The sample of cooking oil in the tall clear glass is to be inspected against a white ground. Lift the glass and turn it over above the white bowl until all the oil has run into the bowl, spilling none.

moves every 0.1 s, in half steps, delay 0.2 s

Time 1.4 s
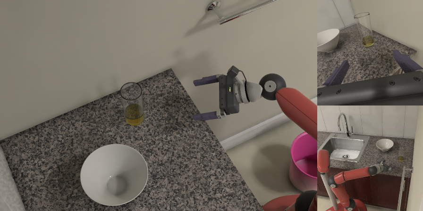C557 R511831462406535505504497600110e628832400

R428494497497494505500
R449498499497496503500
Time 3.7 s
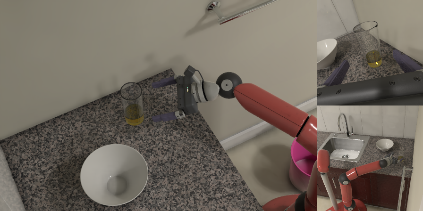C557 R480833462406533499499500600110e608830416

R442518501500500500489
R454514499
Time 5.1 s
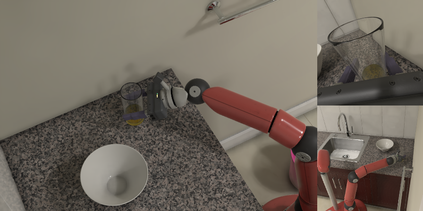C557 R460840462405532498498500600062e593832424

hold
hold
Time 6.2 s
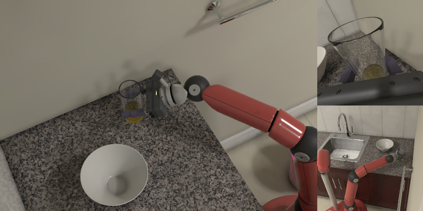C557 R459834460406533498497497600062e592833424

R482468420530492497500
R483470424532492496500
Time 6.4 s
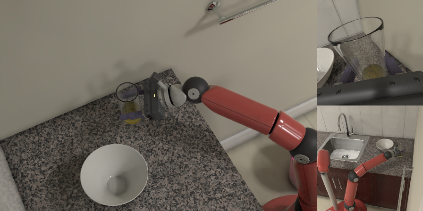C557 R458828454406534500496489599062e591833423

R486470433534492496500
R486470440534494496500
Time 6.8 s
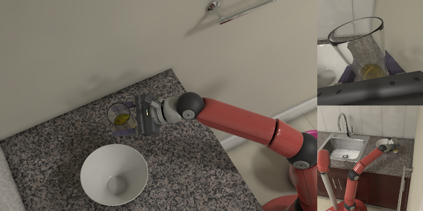C557 R454823438407537503489465593062e588833419

R495480470535496498500
R496488480535496498500
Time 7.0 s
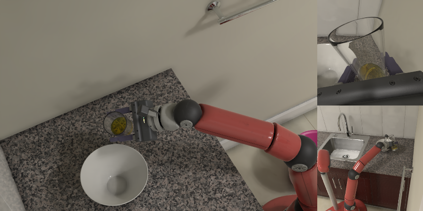C557 R452820433407537507488454588062e586833418

R498496492530498497500
R501496502525500499500
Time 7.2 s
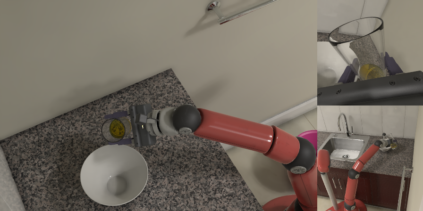C557 R452818430408537510486443581062e585834416

R503496503516500499500
R504496505510500499500
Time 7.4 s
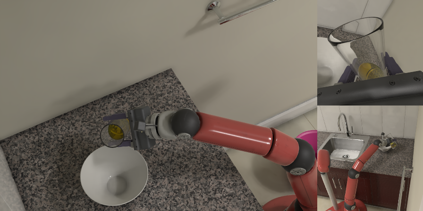C557 R451818429408537514485434574062e584834415

hold
R502498501
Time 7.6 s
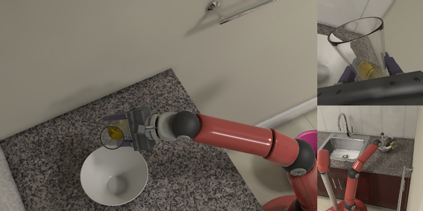C557 R451818429408536515485431571062e584834415

hold
hold
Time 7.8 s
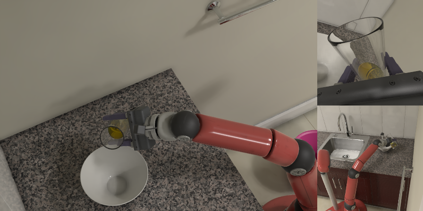C557 R451818430408536516485430569062e584834415

R503496503506500500500
R504496505513500500500
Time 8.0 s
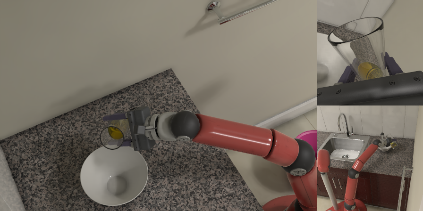C557 R451818429408536516485430570062e584834415

R504496507521500500500
R502496508529500498500
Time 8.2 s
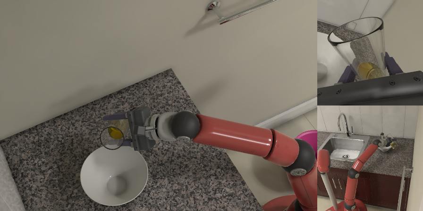C557 R451818430408536517484428567062e584834415

R503498510535500498500
R503498510535500498500
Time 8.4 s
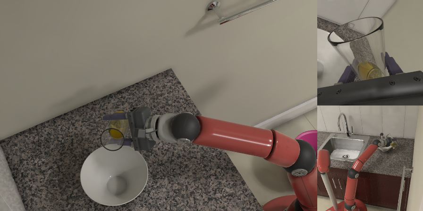C557 R451818430408534520484422561062e585834414

R504496507535500498500
R503496503535500498500
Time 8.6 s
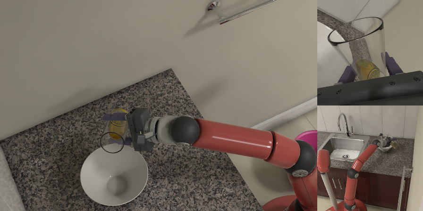C557 R451818431409532525483415550062e585834414

R502496501533500498500
R502494501531500499500
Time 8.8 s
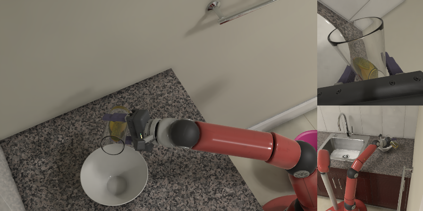C557 R451818432409530529482409539062e586834413

R504494501529500498500
R504494499527500498500
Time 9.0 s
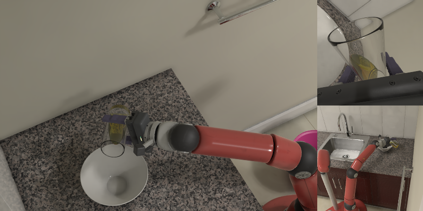C557 R451818432409527532482406527062e586833412

R501494498525500499500
R501494498525500499500
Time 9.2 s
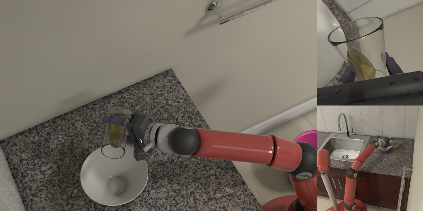C557 R451818432409524535481403517062e587833412

R502494493527500498500
R503490491527500498500
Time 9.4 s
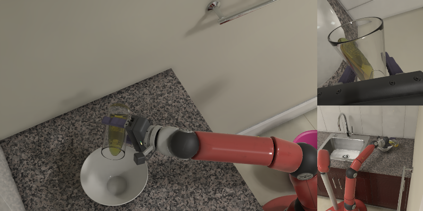C557 R451817431409521537480402508062e587833411

R503490489527500498500
R501490491527500498500
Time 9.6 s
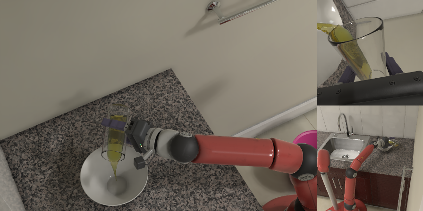C557 R451817430410518539480402498062e587833411

R500490487527500500500
R502488485527500500500
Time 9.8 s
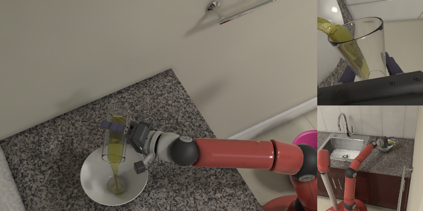C557 R451816430410516540479403491062e588833410

R501488483527500498500
R502486485527502498500
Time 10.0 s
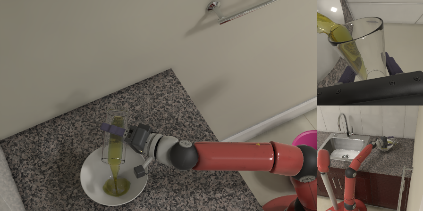C557 R451815428410511542479405478062e588833409

R501486483527500498500
R501486483527500498500
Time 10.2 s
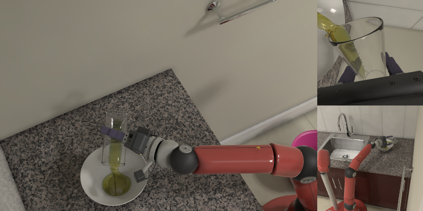C557 R451814426410507543478408469062e588833409

R501486483527500498500
R502486480527500498500
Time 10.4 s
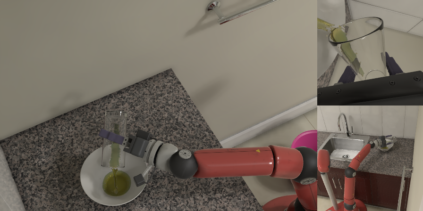C557 R451813424410504543477410462062e588833408

R502484480527500500500
R500482481529500499500
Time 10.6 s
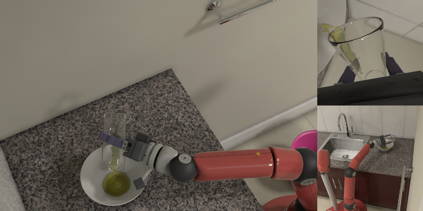C557 R451812422410500544476416451062e587833407

R500484481529500498500
R501484483529500498500
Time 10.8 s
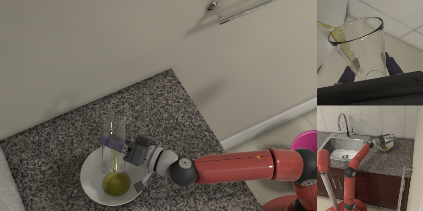C557 R451811420410497543476420445062e588833407

R503482482527500500500
R500482481527500500500
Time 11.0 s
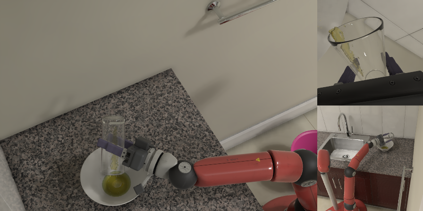C557 R450809417410492543475428435062e587833406

R501482483525500499500
R502484487522500497500
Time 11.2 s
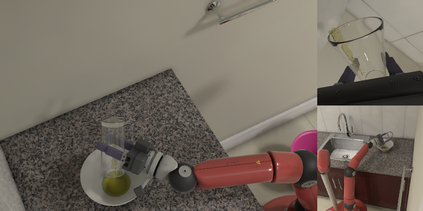C557 R450808416410489542475434429062e587833406

R503488491516500499500
R503492495508500500500
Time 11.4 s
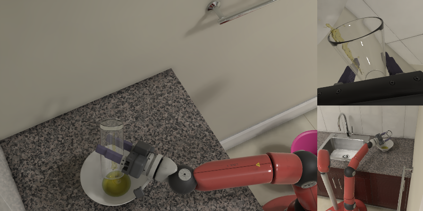C557 R450806413410485540475443422062e587833406

R501494498504500501500
hold
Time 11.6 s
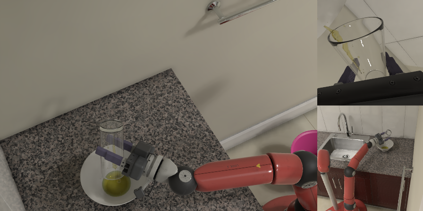C557 R450805412410483539475447419062e587833405

R502498501
hold
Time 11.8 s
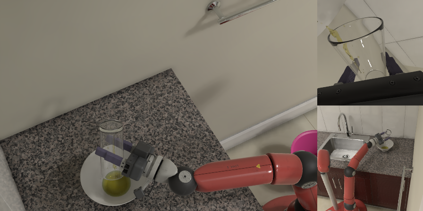C557 R450805412410482539475448418062e587833405

hold
hold
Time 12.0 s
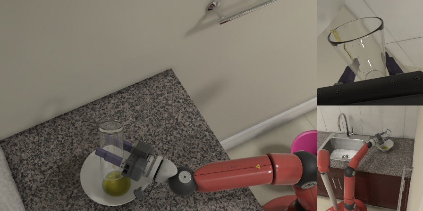C557 R450805412410482539475448418062e587833405

hold
hold
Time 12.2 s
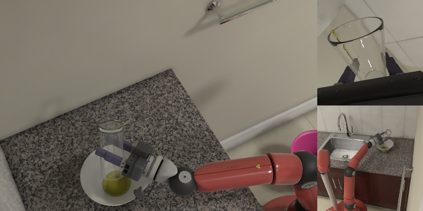C557 R450805412410482539475448418062e587833405

hold
hold
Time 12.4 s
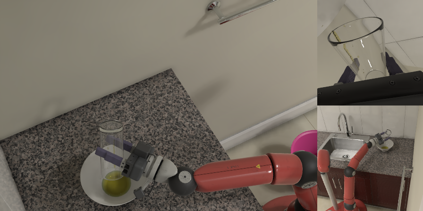C557 R450805412410482539475448418062e587833405

hold
hold
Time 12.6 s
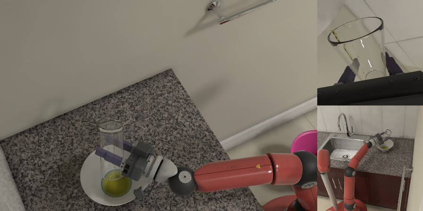C557 R450805412410482539475448418062e587833405

hold
hold
